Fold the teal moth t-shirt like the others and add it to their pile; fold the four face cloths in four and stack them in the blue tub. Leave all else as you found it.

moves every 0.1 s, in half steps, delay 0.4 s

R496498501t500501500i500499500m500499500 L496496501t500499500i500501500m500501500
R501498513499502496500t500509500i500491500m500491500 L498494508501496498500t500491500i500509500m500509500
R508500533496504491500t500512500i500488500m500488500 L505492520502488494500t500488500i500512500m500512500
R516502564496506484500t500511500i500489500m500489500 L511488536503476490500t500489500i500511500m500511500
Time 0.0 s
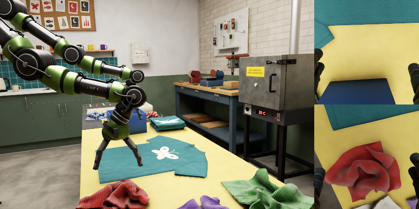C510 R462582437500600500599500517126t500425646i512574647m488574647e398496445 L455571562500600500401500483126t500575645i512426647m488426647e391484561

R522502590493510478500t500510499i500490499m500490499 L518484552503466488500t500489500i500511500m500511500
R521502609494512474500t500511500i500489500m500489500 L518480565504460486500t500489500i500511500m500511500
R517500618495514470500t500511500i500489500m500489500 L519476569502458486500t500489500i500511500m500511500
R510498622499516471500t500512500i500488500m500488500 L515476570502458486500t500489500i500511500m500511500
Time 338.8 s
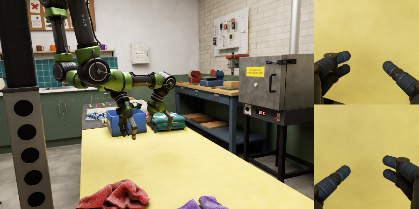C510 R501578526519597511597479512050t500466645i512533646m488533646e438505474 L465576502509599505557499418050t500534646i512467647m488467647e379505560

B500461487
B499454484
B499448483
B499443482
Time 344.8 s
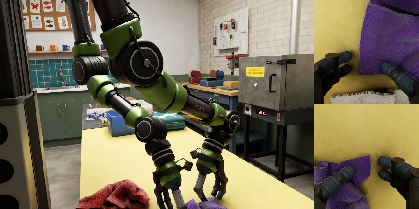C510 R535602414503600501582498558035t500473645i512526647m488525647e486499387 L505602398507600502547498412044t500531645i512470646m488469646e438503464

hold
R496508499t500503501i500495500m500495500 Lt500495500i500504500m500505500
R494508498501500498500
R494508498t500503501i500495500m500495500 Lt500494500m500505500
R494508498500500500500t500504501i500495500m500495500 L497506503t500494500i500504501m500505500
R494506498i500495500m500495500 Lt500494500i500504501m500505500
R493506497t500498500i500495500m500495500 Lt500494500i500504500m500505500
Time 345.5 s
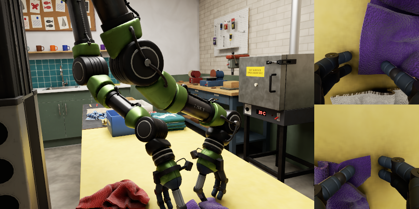C510 R535602414502600500582498558033t500474645i512524647m488524647e486499387 L505602398507600501547498412042t500530646i512471646m488471647e438504464

Ri500495500m500495500 Lt500494500i500506500m500505500
R493506497502500501500i500495500m500495500 Lt500494500i500506500m500505500
R491504494t500497501i500495500m500495500 Lt500494500i500505500m500505500
R490504494i500495500m500495500 Lt500494500i500506500m500505500
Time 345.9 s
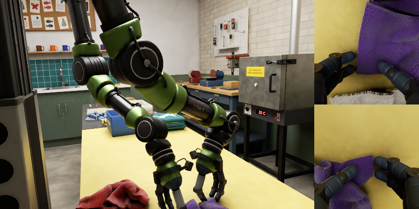C510 R534602414501600499582499558024t500478645i512519647m488519647e486499387 L505602398507600501547498412033t500525646i512475647m488475647e438504464

R490504494i500495500m500495500 Lt500494500i500506500m500505500
R490504494499502502500i500495500m500494500 Lt500494500i500506500m500505500
Ri500495500m500494500 Lt500495500i500506500m500505500
Ri500495500m500493500 Lt500495500i500506500m500505500
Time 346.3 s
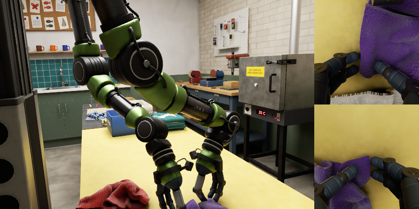C510 R534602413501600500582499558018t500478644i512514647m488513647e485500387 L505602398507600501547497412021t500519646i512481647m488481647e438504464

R494504498500500500500i500494500m500493499 Lt500495500i500506500m500505500
Ri500494500m500492499 Lt500495500i500506500m500506500
Ri500497500m500497499 Lt500501500i500506500m500506500
Rt500507498i500493496m500492496 Lt500501499i500507499m500506499
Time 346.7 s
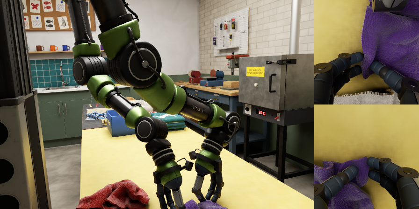C510 R533602413500600500582500557013t500478644i512508647m488509648e485500386 L505602398508600501547497412010t500513646i512487647m488486647e438504464

Rt500517494i500486492m500485492 Lt500501500i500508499m500507499
Rt500524490i500482489m500480489 Lm500507499
Lm500507499
Lt500494498i500507497m500506498
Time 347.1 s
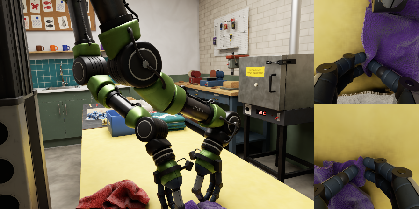C510 R533602413500600500582500557007t500478644i512503647m488502647e484500386 L505602398507600501547497412002t500511646i512492648m488491648e438504464

Lt500484492i500515492m500513493
Lt500475487i500522488m500520489
R498496499501504498500 L497502503t500473485i500523487m500522488
R499486502502512494500 L495492507502502501500
R503474503506522490500 L494482510503504499500
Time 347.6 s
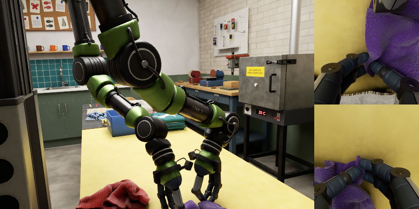C510 R533602413500600500582500557000t500484642i512497644m488499645e484500386 L505602398507600501547498412001t500513646i512496648m488494648e438504464

R507462505508530486500i500486492 L494470510503508497500
R506452507509538482500 L493460512502508494500
R508446507509540482500 L493456517502510494500
R510450508508542484500 L494458519501510496500
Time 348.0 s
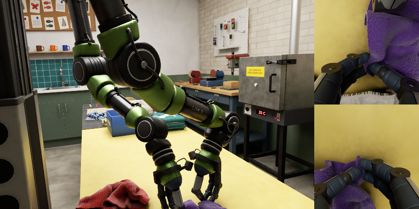C510 R533601413502600500584499554000t500485642i512497644m488499645e482501385 L505602398507600502546498411000t500511645i512497647m488496647e437504465

R510460508508544490500m500482490 L494466521503510499500
R510470506509546495500 L494472519503512499500
R510474506510546497500 L494474521503512499500
R512474507512546498500 L494474521503512499500
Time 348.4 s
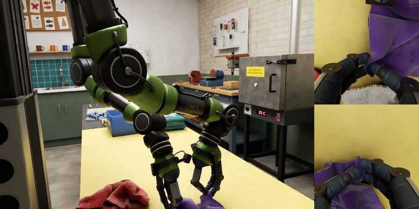C510 R535593414512599504593488535000t500485642i512497644m488499645e473504379 L504595401510599503542498409000t500511645i512497647m488496647e432505469

R512474507511546500500 L492474525503512499500
R512474507511546500500 L492474525503512499500
R512474507509546499500 L492474525501512498500
R512474507509546499500 L492474525503512499500
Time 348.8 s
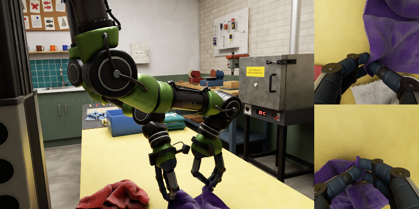C510 R537588415517598505598483508000t500485642i512497644m488498646e471504377 L503590404511599503536499407000t500511645i512497647m488496647e429505472

R512474509512546498500 L492474525503512499500
R512474509512546498500 L492474525503512499500
R512474509512546498500i500486492 L492474525503512499500
R510474508509544499500 L495474524503512499500
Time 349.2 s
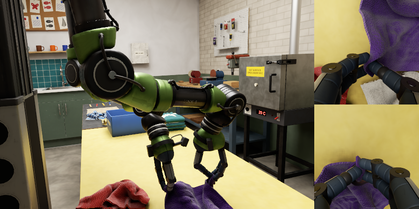C510 R540584416518598506597483481000t500485642i512497644m488498646e469504376 L502586408512599503529500404000t500511645i512497647m488496647e426505475

R512474509508544501500 L495474524503512499500
R509474510509546504500 L495474524503512499500
R509474510509546504500t500519491 L495472524501510498500
R507476509509546504500 L494472521501510498500
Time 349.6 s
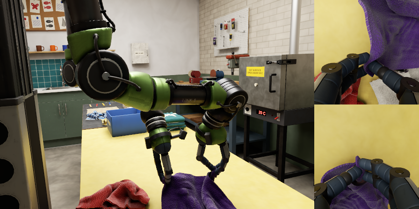C510 R542580417520598507589484457000t500485642i512497644m488498646e467505375 L502582412512599504523501403000t500511645i512497647m488496647e423505477

R509476510509546504500 L494472521503510499500
R509476510509546504500 L496472522503510499500
R508476512509546504500 L496472522503510499500
R506476511509546506500 L496472522503510499500
